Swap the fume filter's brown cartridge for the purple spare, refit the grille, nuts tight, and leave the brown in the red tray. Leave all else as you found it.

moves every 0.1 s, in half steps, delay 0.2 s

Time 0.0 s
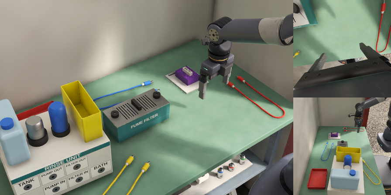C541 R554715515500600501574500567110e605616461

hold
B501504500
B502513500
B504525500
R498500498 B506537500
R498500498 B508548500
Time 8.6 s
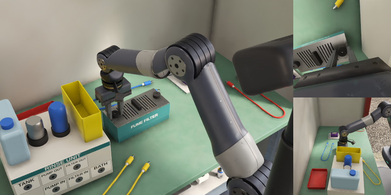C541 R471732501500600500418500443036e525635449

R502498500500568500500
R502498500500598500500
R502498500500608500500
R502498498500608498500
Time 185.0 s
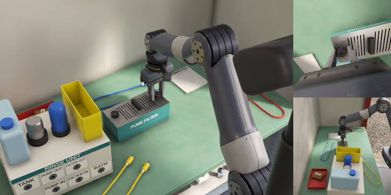C541 R506733526500600500423500436036e541634460

R500500498500392500500
R502500500498390502500
R502498500498392502500
R502498498500392500500
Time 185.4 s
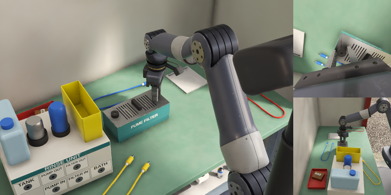C541 R506733526501600500485500401036e541634460

R500498498500392500500
R500498498500392500500
R502498500500390502500
R502498498500390502500
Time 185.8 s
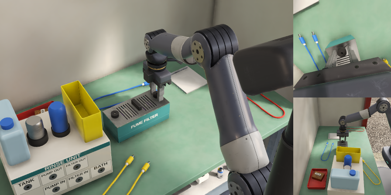C541 R506733526501600500562499422036e541634460

R502498500500392500500
R500498500500390500500
R500500500500390500500
R502500498500392500500
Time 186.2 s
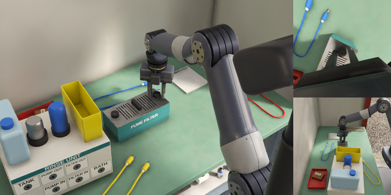C541 R506732526500600500600500493036e541634459

R502498498500392500500
R502498498500390500500
R500498500500390500500
R500498500500390500500
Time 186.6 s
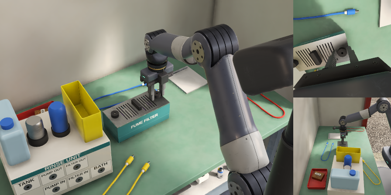C541 R506733526500600501573499568036e541634459

R500498498498392500500
R502500498498392500500
R502500498500392502500
R502498498500392502500
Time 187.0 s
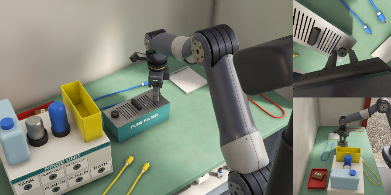C541 R506732526500600500500500600036e541634460

R502498500500390500500
R500498500500390500500
R500498498500392500500
R502498498500390502500
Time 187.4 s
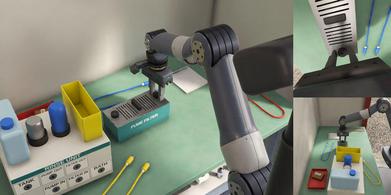C541 R506732526500600500426500568036e541634460

R502498498500400502500
R502498500500438500500
R500500500500478500500
R500500498
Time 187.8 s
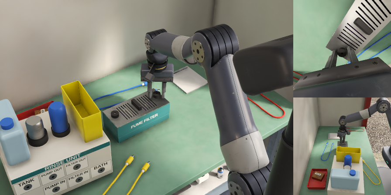C541 R506732526500600500400500494036e541634460

hold
hold
hold
R502498500500500500464
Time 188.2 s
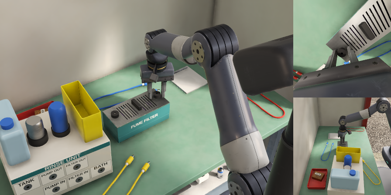C541 R506732526500600500401500484036e541634460

hold
hold
hold
hold
hold
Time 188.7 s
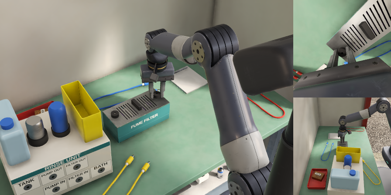C541 R506732526500600500401500484026e541634460

R500500498500524500500
R500500498500568500500
R500500498500600500500
R500500498500610500500
R500500498500608498500
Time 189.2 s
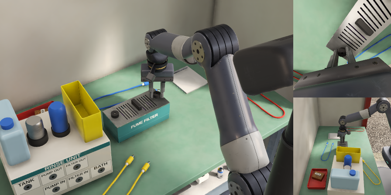C541 R506732526500600500400500508026e541634460

R500500498500608498500
R500500498500610498500
R500500498500610500500
R500500498500610500500
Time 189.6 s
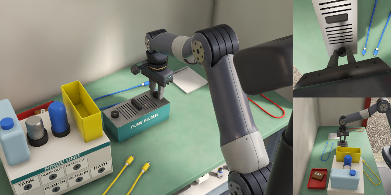C541 R506732526500600500437500578026e541634460

R500500498500608500500
R500500498500608498500
R500500498500610498500
R500500498500610500500
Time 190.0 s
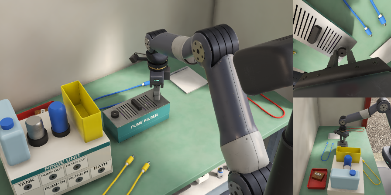C541 R506732526500600500514500599026e541634460

R500500498502610500500
R500500498502610498500
R500500498500608498500
R500500498500608498500
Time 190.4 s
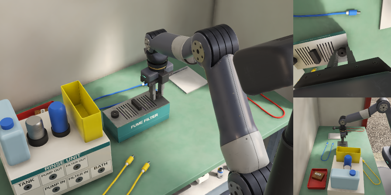C541 R506733526500600500583500556026e541634460

R500500498500610498500
R500500498500610498500
R500500498500608498500
R500500498500608498500
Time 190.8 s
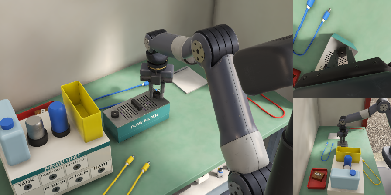C541 R506733526500600500597500477026e541634460

R500500498500608500500
R500500498500608500500
R500500498500610500500
R500500498500610500500
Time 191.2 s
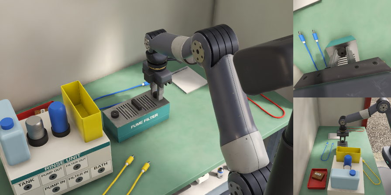C541 R506733526500600500550500414026e541634460

R500500498500610500500
R500500498500608500500
R500500498500610500500
R500500498500586500500
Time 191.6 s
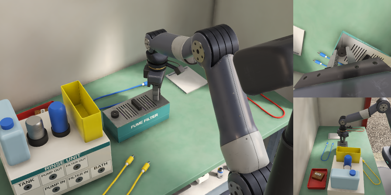C541 R506733526500600500471500404026e541634460

R500500498500542500500
hold
hold
R500500498500500500510
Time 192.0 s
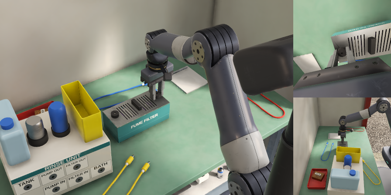C541 R506733526500600500422500437026e541634460

hold
hold
hold
R502498500500492500500
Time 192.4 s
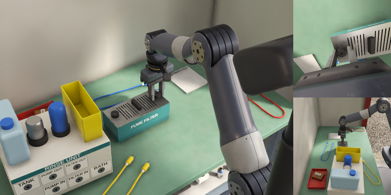C541 R506733526500600500422500438036e541634460

R502498500500454500500
R502498498500412500500
R502498498500394500500
R502498498500392500500
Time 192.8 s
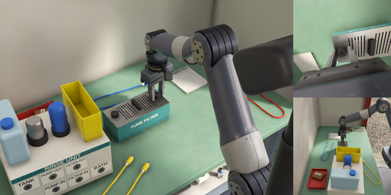C541 R506733526500600500432500427036e541634460

R500500500500392500500
R500500500500392500500
R502498498498390500500
R502498498498390500500
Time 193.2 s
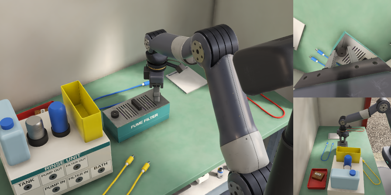C541 R506733526501600500506500400036e541634460

R502498498500392502500
R500498498500390502500
R502498500500390500500
R500500500500392500500
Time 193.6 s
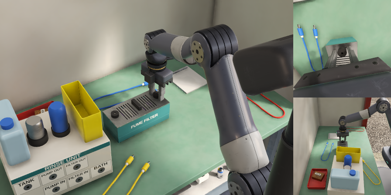C541 R506733526501600500577500436036e541634460

R500500500500392500500
R502498498500392500500
R502498498498390500500
R502498500498392500500
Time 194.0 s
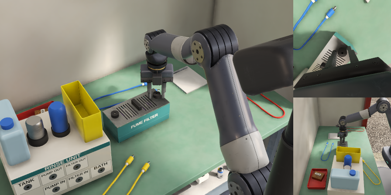C541 R506733526501600501599499513036e541634460

R500498500500392502500
R502498498500390502500
R502498498500392500500
R500498500500392500500
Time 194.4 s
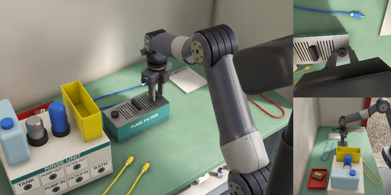C541 R506733526500600500558500582036e541634460

R500498500500390500500
R502500498500390500500
R502500498500390502500
R500498498500392502500
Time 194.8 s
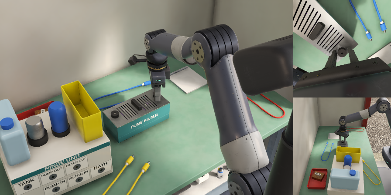C541 R506733527500600500480500598036e541634460

R500498498500392500500
R502498498500392500500
R502498500500392500500
R502498500500398500500
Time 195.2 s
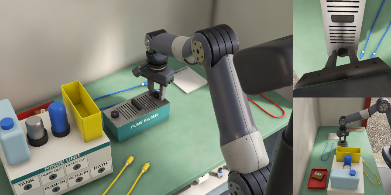C541 R506733526500600500414500551036e541634460

R500500498500436500500
hold
hold
R502498500500500500500
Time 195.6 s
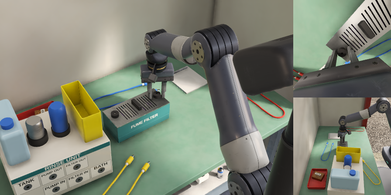C541 R506733526500600500401500486036e541634460

hold
R502498498500500500464
hold
hold
R500498500
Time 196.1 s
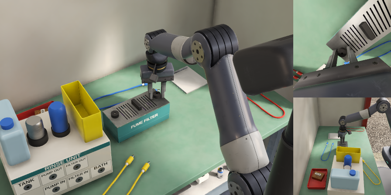C541 R506733526500600500401500484028e541634460

R500498500500508502500
R500498500500546502500
R500498500500586500500
R500498500500606500500
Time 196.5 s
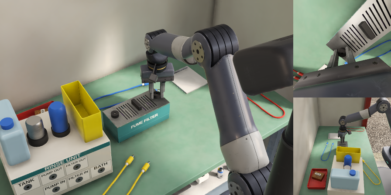C541 R506733526500600500400500491025e541634460

R500498500500610500500
R502498500502610500500
R502498500502608500500
R502498500500610498500
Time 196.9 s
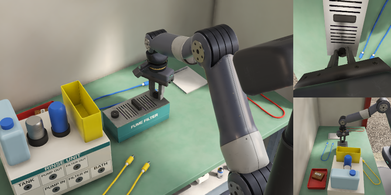C541 R506733526500600500423500564025e541634460

R502498498500608498500
R502498498500610498500
R502498498500610498500
R502500498500608500500
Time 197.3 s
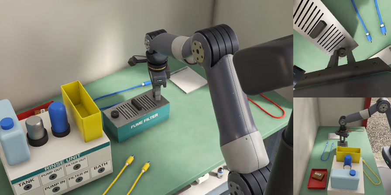C541 R506733526500600500494500600025e541634460

R502500498500608500500
R502500498500610498500
R502500498500610498500
R502500496500610500500
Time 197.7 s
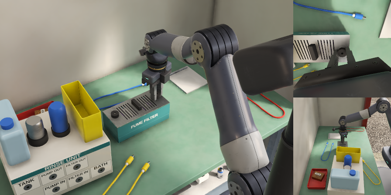C541 R506733527500600500569500572025e541634460

R502500496500610500500
R502500496500610498500
R500500496500610498500
R500500496500608498500
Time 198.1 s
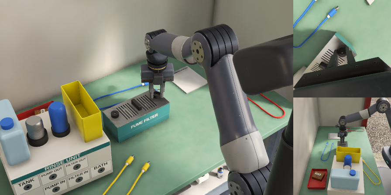C541 R506733527500600500600500498025e541634460

R500500496500608498500
R500500496500608498500
R500500496500610498500
R500500498500610498500
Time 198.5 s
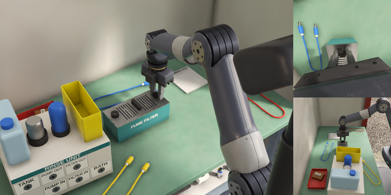C541 R506733527500600500567500426025e541634460

R500500498498610498500
R498500498498610498500
R498500498498610498500
R498500498500610500500
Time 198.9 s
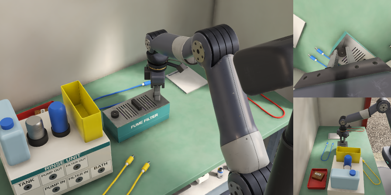C541 R507733526500600500491500400025e541634460

R498500498500600500500
R498500498500564500500
R500500498500524500500
hold
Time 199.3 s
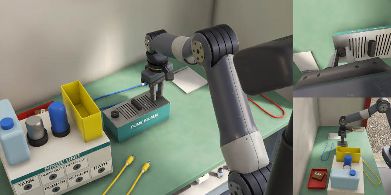C541 R506733526500600500425500434025e541634460

hold
R500500500500498500511
hold
hold
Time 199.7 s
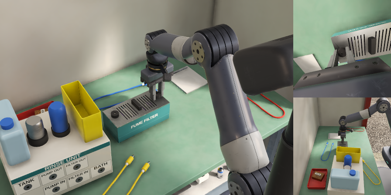C541 R506733526500600500422500438025e541634460

R500498498
R500498498500494500500
R502498498500458500500
R502498500500420500500
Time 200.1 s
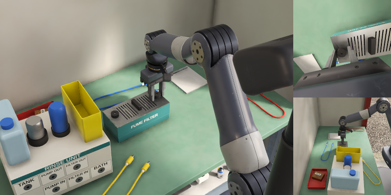C541 R506733526500600500423500437036e541635460

R502498500500404502500
R500498498498400502500
R502498498500400500500
R502500500500398500500
